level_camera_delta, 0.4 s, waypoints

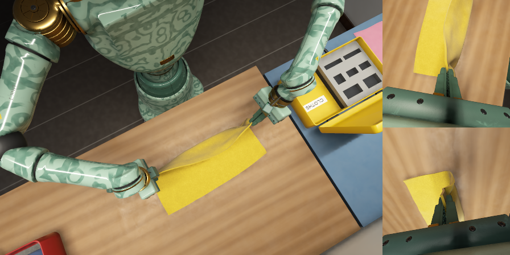R -133 761 -21, 15 99 -1, -50 8 86, 3. L 214 739 172, -35 87 -35, -51 13 85, 3. Base. Camera 874, -1 98 20, 100 1 0

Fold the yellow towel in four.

R510514477507499504497 L517517477503507501498
